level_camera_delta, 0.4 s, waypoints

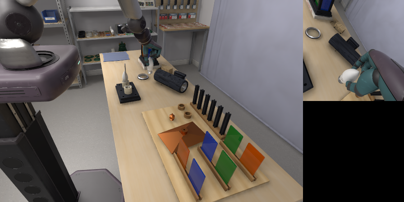R -5 329 845, 0 100 0, 60 0 80, 15, tips 15 26 124, 15 68 125, 7 45 63, -10 43 56, -22 42 51. Base. Camera 578, 0 56 83, 100 -1 0

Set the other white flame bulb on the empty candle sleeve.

R391463537500521500485t501512497i502488497m500500500r500499500l501499501 B500500500
